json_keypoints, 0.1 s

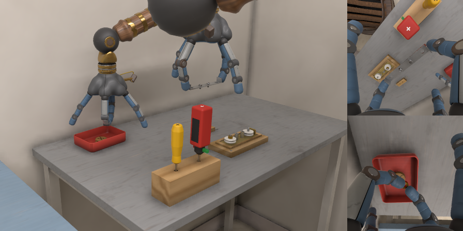R 747 -396 72, 1 -1 -100, -2 100 -1, 8, tips 0 -14 162, 121 0 175, 0 14 162, -125 0 173. L 438 -204 278, 0 0 -100, 71 71 0, 122, tips 0 71 179, 116 0 177, 0 -71 179, -116 0 177. Base. Camera 496 803 519, 2 -95 -32, -100 -3 2
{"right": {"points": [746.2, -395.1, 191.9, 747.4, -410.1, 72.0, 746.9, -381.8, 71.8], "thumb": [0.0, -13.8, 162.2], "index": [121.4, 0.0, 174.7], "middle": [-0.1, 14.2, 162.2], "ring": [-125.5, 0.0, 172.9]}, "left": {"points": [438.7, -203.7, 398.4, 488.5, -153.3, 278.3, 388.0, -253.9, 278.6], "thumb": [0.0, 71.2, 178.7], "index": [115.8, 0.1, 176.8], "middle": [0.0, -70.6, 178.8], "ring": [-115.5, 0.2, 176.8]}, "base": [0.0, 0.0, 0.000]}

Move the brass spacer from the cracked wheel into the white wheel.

{"right": {"points": [705.3, -400.5, 201.1, 705.9, -410.2, 81.1, 705.2, -390.3, 81.2], "thumb": [0.0, -11.3, 160.4], "index": [117.9, 0.0, 176.2], "middle": [-0.1, 9.3, 159.0], "ring": [-122.7, 0.0, 174.3]}, "left": {"points": [438.5, -203.8, 398.9, 483.1, -158.7, 278.8, 393.2, -248.6, 279.0], "thumb": [0.0, 57.0, 176.7], "index": [115.4, 0.1, 177.0], "middle": [-0.1, -49.6, 175.9], "ring": [-115.2, 0.2, 176.9]}, "base": [-0.2, -0.1, 0.000]}
